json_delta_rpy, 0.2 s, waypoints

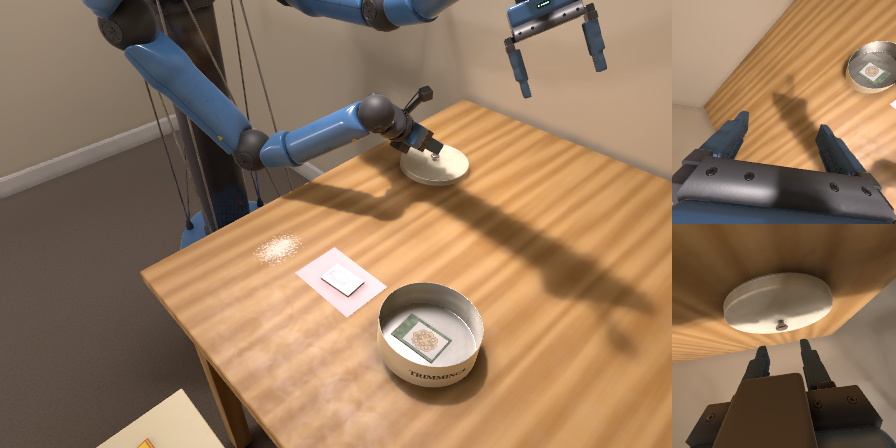R 547 238 79, 6 78 -62, -100 8 0, 45. L 842 139 368, 58 -6 -81, -68 -59 -44, 94. Camera 1115 -569 673, -56 50 -66, 67 74 -1

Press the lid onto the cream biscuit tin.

{"right": {"position": {"x": 1.1, "y": 12.8, "z": -14.4}, "rotation": {"roll": 0.0, "pitch": 0.0, "yaw": 0.1}}, "left": {"position": {"x": -0.1, "y": 0.1, "z": -0.1}}}
